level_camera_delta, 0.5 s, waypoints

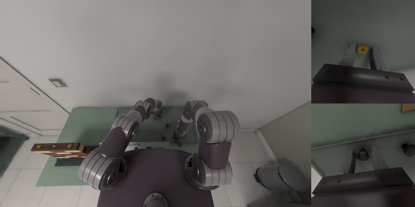R 177 916 298, 0 100 0, -100 0 -1, 44. L 9 929 500, 0 100 -1, -87 0 49, 40. Base. Head 0 54. Camera 947, 0 81 58, 100 0 0

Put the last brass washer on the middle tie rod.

R500501500500500500456 L500501500500500500460 B500500500 E501500
